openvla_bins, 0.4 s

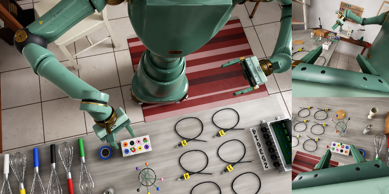R -80 153 703, 33 66 67, -80 57 -17, 60. L 337 -71 777, -95 32 -3, -32 -93 21, 110. Camera 956, 2 -26 -97

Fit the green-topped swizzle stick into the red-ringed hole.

done
